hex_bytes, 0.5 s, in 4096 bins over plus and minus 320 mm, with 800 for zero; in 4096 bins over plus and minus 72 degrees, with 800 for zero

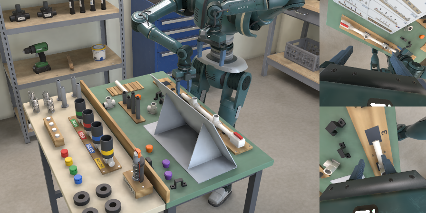R 127 918 1659, 0 100 0, 91 0 40, 50. L 222 653 1462, 0 100 0, -69 0 72, 110. Base. Camera 997, 0 52 85, 100 -1 0

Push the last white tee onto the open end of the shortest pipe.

8F34E76C282B793AFB8C0800800800800800800000800800800
